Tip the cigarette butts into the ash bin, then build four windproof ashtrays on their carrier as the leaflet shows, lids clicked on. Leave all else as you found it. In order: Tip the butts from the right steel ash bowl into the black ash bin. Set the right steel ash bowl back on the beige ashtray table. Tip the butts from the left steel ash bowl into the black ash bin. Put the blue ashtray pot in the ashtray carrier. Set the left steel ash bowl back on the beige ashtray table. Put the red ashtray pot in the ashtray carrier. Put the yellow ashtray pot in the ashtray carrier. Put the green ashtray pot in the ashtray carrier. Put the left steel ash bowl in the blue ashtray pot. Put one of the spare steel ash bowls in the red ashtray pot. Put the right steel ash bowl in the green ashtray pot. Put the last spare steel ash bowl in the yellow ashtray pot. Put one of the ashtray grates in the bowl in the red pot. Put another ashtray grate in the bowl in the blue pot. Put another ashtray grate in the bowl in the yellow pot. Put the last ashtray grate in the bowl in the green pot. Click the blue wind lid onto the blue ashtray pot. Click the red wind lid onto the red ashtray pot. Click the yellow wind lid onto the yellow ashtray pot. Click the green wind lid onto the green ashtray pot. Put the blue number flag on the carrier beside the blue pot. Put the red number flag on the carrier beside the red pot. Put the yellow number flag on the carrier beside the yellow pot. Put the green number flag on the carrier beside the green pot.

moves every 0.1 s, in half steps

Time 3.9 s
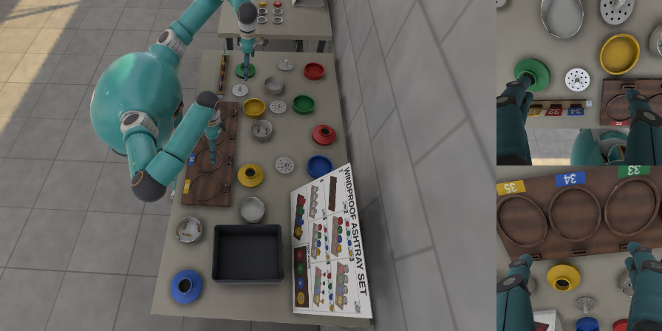C562 R464716386500600500513500599126t500425646i512574647m488574647e425671324 L495706483500600500487500401126t500575645i512426647m488426647e467662551

hold
R500494500 L500494500e507508501
R500480500e511504499 L500480500e516514499
R500466500e520506497 L500464500e520510497
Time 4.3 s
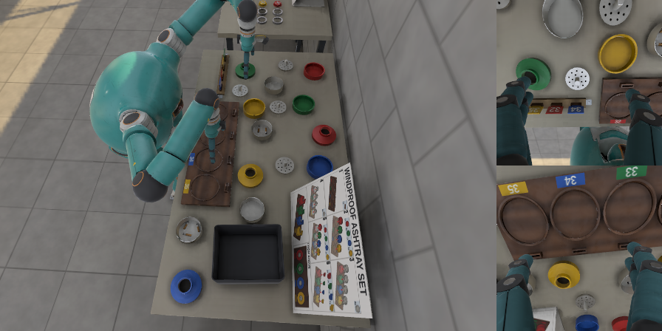C562 R464712386500600500513500599126t500425646i512574647m488574647e426671324 L494703483500600500487500401126t500575645i512426647m488426647e469664551

R500454500e518494499 L498452499501500498500e519500495
R499446502500500497500e515482504 L497448500e516490492
R497450500e510478503 L499452502e511484493
R500454500e509476505 L500454500500500500500e508480493
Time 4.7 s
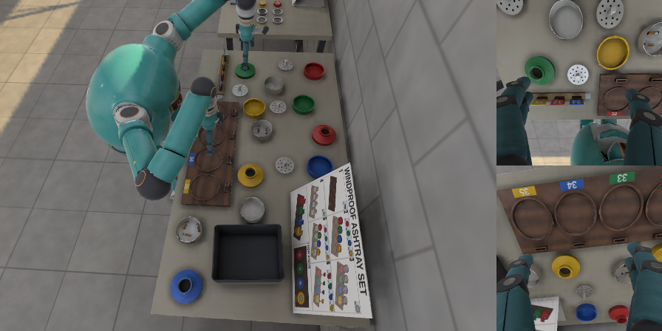C562 R463701386501600500513500599126t500425646i512574647m488574647e429668324 L494691483501600500487500401126t500575645i512426647m488426647e472662550

R500458500e509476505 L501458498e505478494
R500460500e509478505 L500458500e506480492
R500464500e506478505 L500464500e505480491
R503480500500500503500e505486504 L503480500e504490495
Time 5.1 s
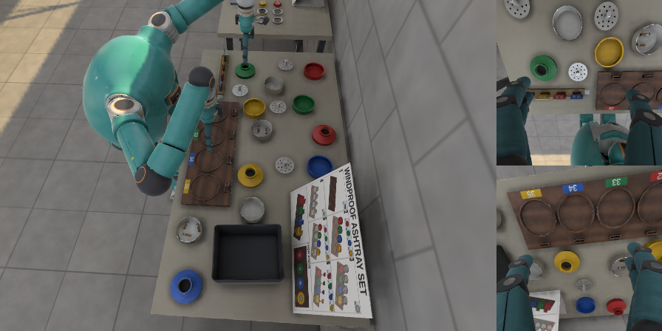C562 R464692386501600500513500599126t500425646i512574647m488574647e431663325 L494683483501600500487500401126t500575645i512426647m488426647e473657548

Re509506502 L503498500499500502500e506506495
Le505510496
R500502500 L500502500
hold
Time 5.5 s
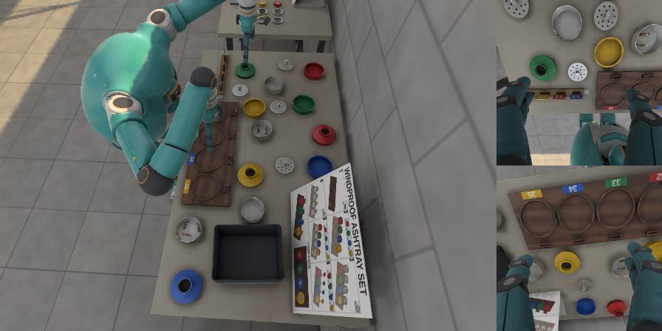C562 R464693386500600500513500599126t500425646i512574647m488574647e432663325 L495683483500600499487499401126t500575645i512426647m488426647e474658547

hold
L504516478501510493500t500495500i500505500m500505500e499490494
L510538452498524486500t500491501i500507501m500507501e501484488
L515558425493536477500t500491503i500507502m500507502e512500479
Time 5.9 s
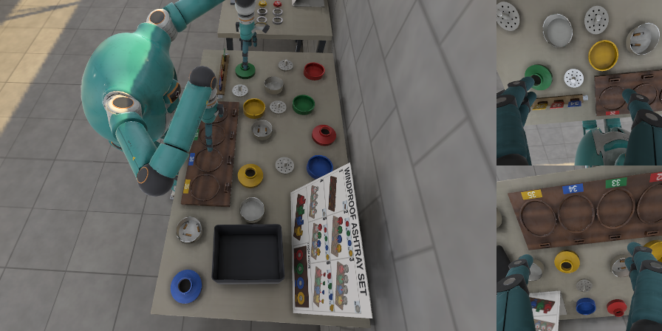C562 R464693386500600500513500599126t500425646i512574647m488574647e432663325 L496689476508600498475500403120t500569646i512431647m488431647e474656546

L518574405490546470500t500499500i500502500m500502500e523522470
L520582396486550469500t500499499i500503499m500503499
L520584396483552469500t500500498
L521584398478552470500t500498499i500503499m500503499e522576472
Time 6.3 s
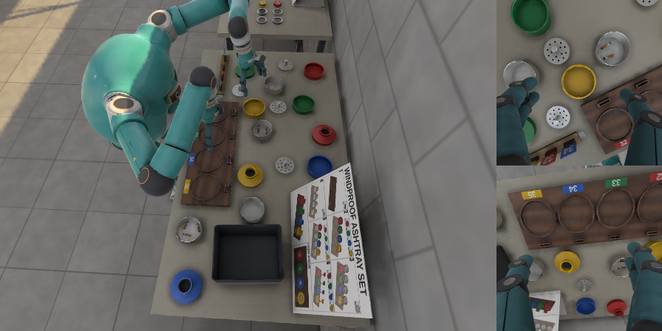C562 R464693386500600500513500599126t500425646i512574647m488574647e433664325 L501707453526595481441501420114t500567646i512435647m488435647e480664538

L522586396475552473500t500497500i500501500m500501500
L524584397474550475500t500484502i500512502m500512502
L522584403472548478500t500499500i500501500m500501500
L518566421475540483500t500494501i500507501m500507501
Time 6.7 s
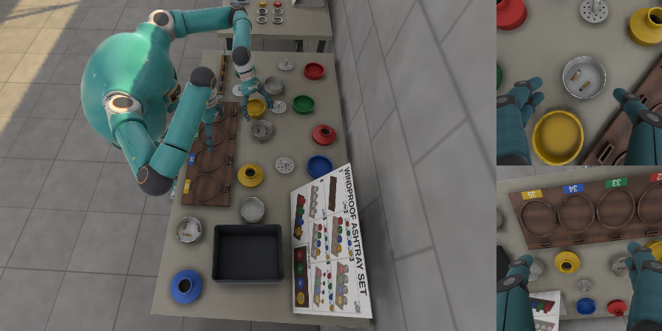C562 R464693386500600500513500599126t500425646i512574647m488574647e432663325 L506725430529584454416500447101t500559647i512441648m488441648e483682532

L513548444481528488500t500507499i500495499m500495499
L508524471488516493500t500504499
L505508491
hold
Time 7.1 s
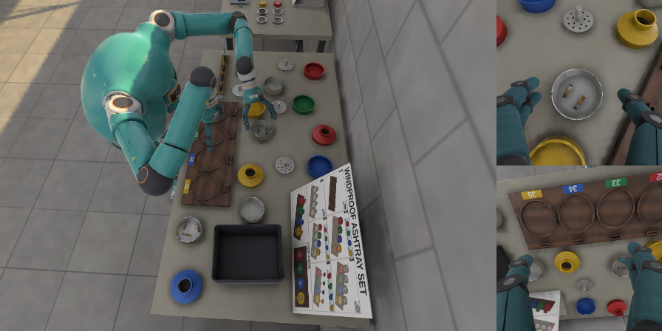C562 R464693386500600500513500599126t500425646i512574647m488574647e432663325 L507729424527579445410500456109t500564646i512438647m488438647e483690531

hold
hold
hold
L502518497
L505536496t500495500i500503500m500503500
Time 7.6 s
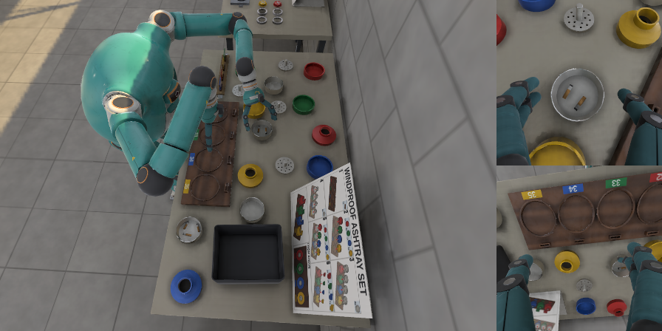C562 R464693386500600500513500599126t500425646i512574647m488574647e432663325 L508732424527579445411500455109t500564646i512437647m488437647e483690531

L505544496t500487500i500511500m500511500
L502542497i500511500m500511500
L500538497i500511500m500511500
L500530500t500496500i500511500m500511500
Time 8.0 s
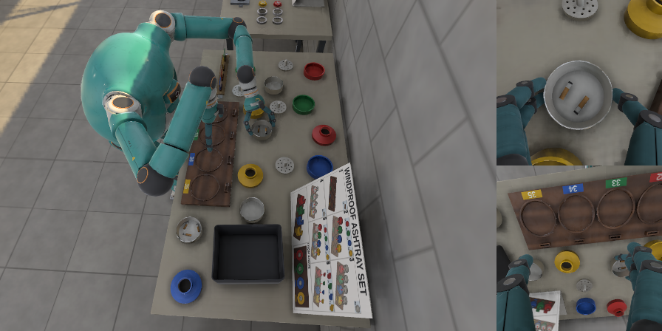C562 R464693386500600500513500599126t500425646i512574647m488574647e432663325 L508740423528579445411500455087t500552646i512448647m488448647e482696530

L500518500t500508500i500500499m500499500
Lt500494501i500508500m500507500
L500502500t500477500i500516500m500516500
Lt500462494i500530497m500530496
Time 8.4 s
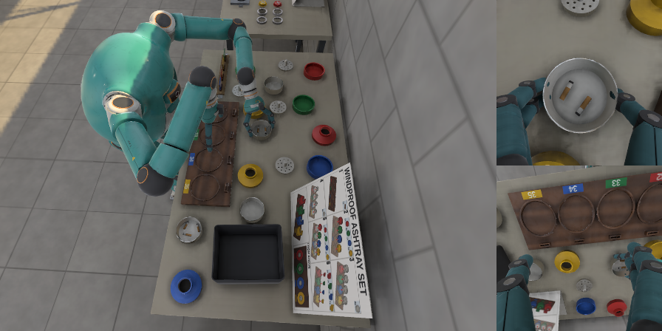C562 R464693386500600500513500599126t500425646i512574647m488574647e432663325 L508742423527579445411500455084t500553647i512451647m488452647e482697530

Lt500465494m500529496
Lt500465493i500532495m500531495
Lt500465494
hold
L500496500
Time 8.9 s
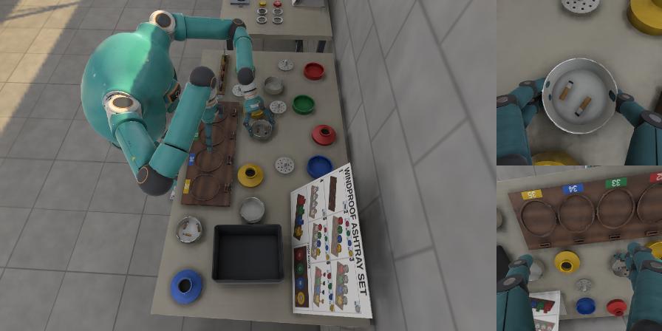C562 R464693386500600500513500599126t500425646i512574647m488574647e432663325 L508742423528579445411500455082t500551645i512452646m488452647e482697530

L506472495
L517446488500502500500
L538426471500506500500
L560416452500508500500
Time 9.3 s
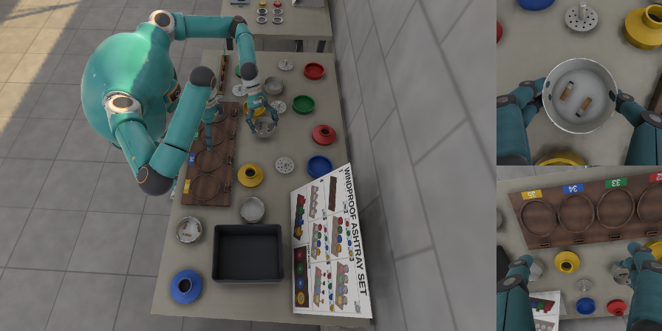C562 R464693386500600500513500599126t500425646i512574647m488574647e432663325 L513732420527579445410500457082t500551645i512452646m488452647e484691526

L574412441502510501500
L579412437500512500500
L577416440500512500500
L574422444501510498500
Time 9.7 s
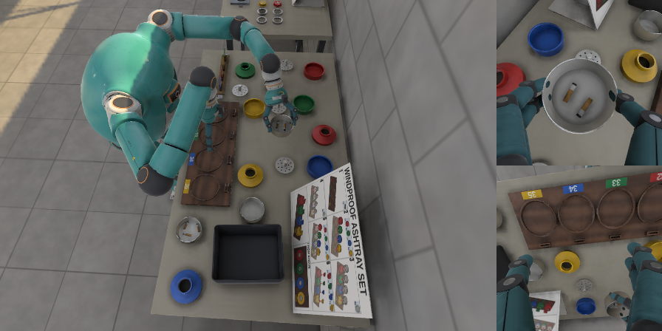C562 R464693386500600500513500599126t500425646i512574647m488574647e432663325 L529713407521579443406499465082t500551645i512452646m488452647e486681508

L564434453500508497500
L550448465498504499500
L530470480498502499500
L512488491
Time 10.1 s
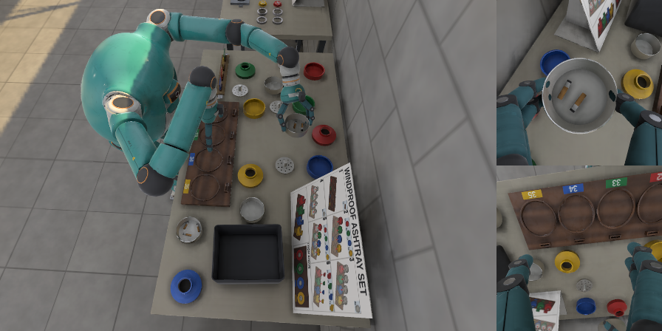C562 R464693386500600500513500599126t500425646i512574647m488574647e432663325 L539701399518579442405499470082t500551645i512452646m488452647e484673491

hold
L502500501
hold
hold
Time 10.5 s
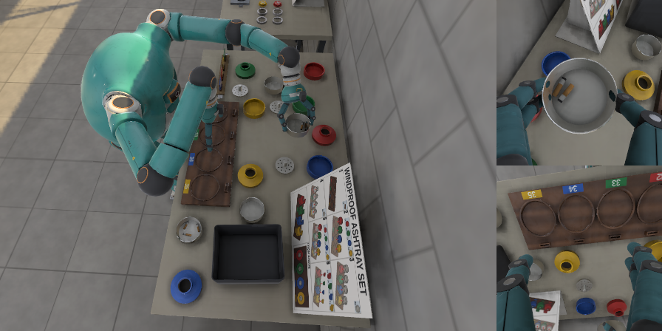C562 R464693386500600500513500599126t500425646i512574647m488574647e432663325 L540701399518579441405500470082t500551645i512452646m488452647e484673490

B500500499
B502499492
B505497480
B507495468
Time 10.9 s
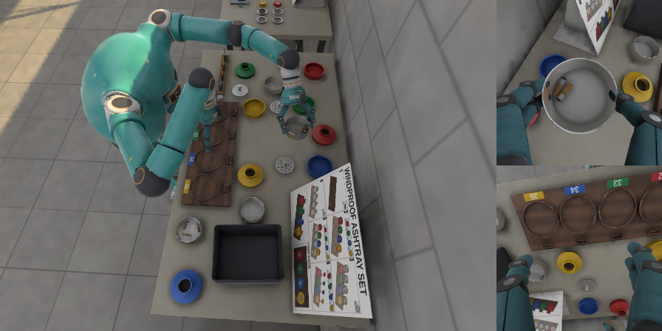C562 R463693383500600500515500599126t500425646i512574647m488574647e429663323 L539701394517579441404500472082t500551645i512452646m488452647e486673487

B510493457
B512491447
B514490439
B515489432
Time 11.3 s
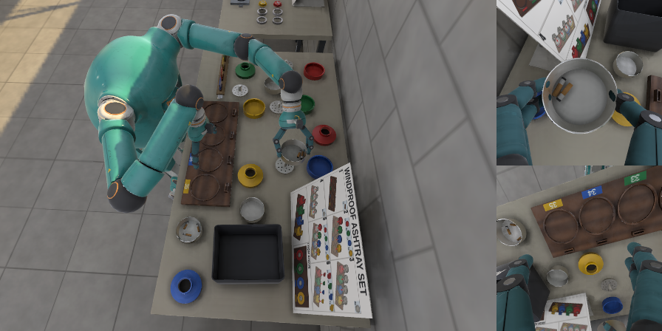C562 R455693366500600500531500595126t500425646i512574647m488574647e413663312 L532701365507579439401500488082t500551645i512452646m488452647e494673465

B516489427
B516488425
B516488425
B516488426
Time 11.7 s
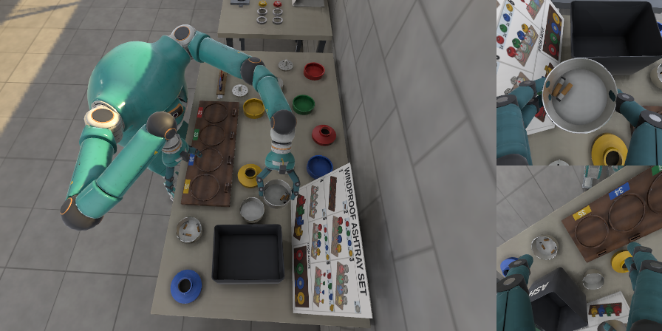C562 R439693345500600500551500586126t500425646i512574647m488574647e386663302 L514701325493579439401500511082t500551645i512452646m488452647e500673432

B516489429
B515490435
B513491443
B511492452
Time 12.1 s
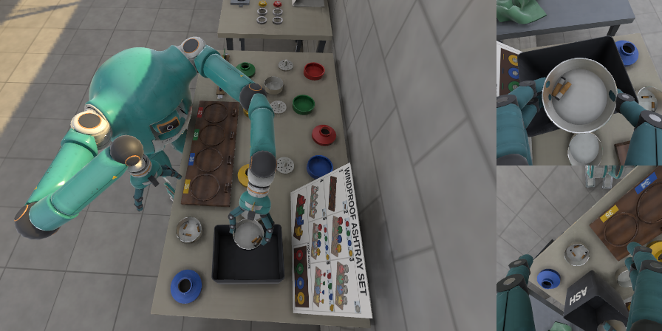C562 R422693329500600500568500574126t500425646i512574647m488574647e361663297 L491702295481579442405500530082t500551645i512452646m488452647e498673402

B508494462
B506496473
B503498485
hold
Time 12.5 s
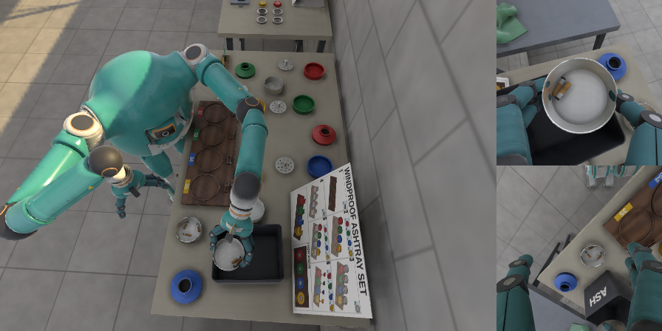C562 R413693323500600500574500567126t500425646i512574647m488574647e349663297 L479701283476579444408500539082t500551645i512452646m488452647e496673389

hold
hold
hold
hold
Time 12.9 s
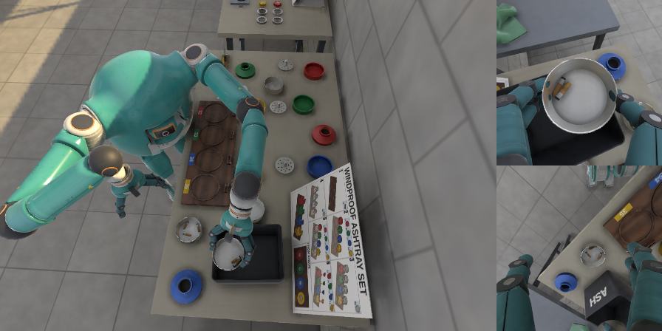C562 R413693323500600500574500567126t500425646i512574647m488574647e349663297 L479701283476579443408500539082t500551645i512452646m488452647e496673390

L497500500499490512500
L494500498498478526500
L492500497499466540500
L491496498500458553500
